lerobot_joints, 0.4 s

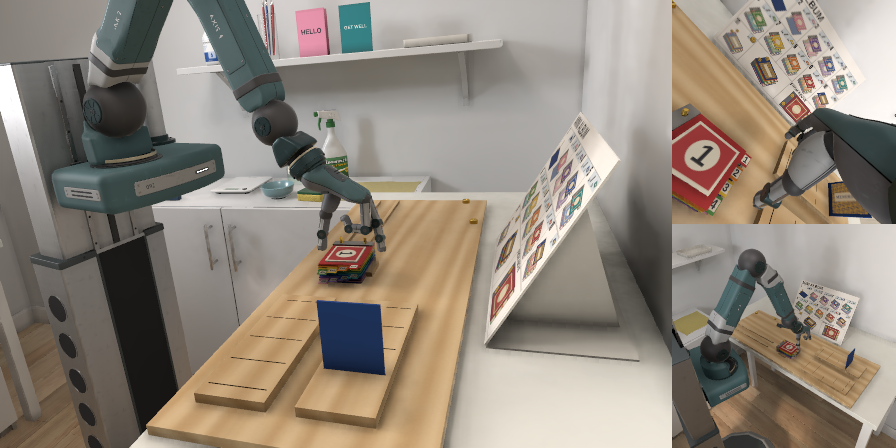R joints -5 29 128 -16 -10, 545 50 104, 5 -10 -99, 98 22 2, 61, tips 15 -5 124, 15 99 125, 6 43 74. Torso joints 723. Base. Camera 992 -650 414, -53 79 -31, 84 53 -9
{"j1.pos": -4.8, "j2.pos": 29.4, "j3.pos": 128.1, "j4.pos": -16.3, "j5.pos": -9.7, "grip.pos": 64, "thumb_x.pos": 15.0, "thumb_y.pos": -5.1, "thumb_z.pos": 124.4, "index_x.pos": 15.0, "index_y.pos": 98.9, "index_z.pos": 125.2, "middle_x.pos": 6.0, "middle_y.pos": 43.3, "middle_z.pos": 74.1, "t1.pos": 722.9, "forward.pos": 0.0, "left.pos": 0.0, "turn_left.pos": 0.0}

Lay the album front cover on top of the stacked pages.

{"j1.pos": 4.0, "j2.pos": 30.9, "j3.pos": 120.2, "j4.pos": -11.9, "j5.pos": -20.8, "grip.pos": 64, "thumb_x.pos": 15.6, "thumb_y.pos": -5.3, "thumb_z.pos": 124.5, "index_x.pos": 14.8, "index_y.pos": 99.4, "index_z.pos": 125.2, "middle_x.pos": 6.0, "middle_y.pos": 43.4, "middle_z.pos": 74.4, "t1.pos": 722.9, "forward.pos": 0.0, "left.pos": 0.0, "turn_left.pos": 0.0}
